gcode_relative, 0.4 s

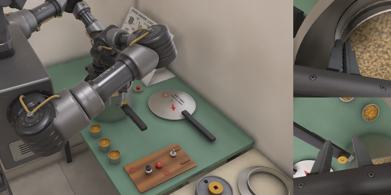R 400 20 197, 0 0 -100, -76 65 0, 35. L 443 297 75, -5 19 -98, 27 -94 -20, 4. Base. Camera -14 -851 988, 42 66 -62, 85 -52 3

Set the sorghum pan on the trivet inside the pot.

T2 G91 G1 X0.9 Y-0.5 Z2.9 A-1.9 B-0.6 C0.2 S0.4
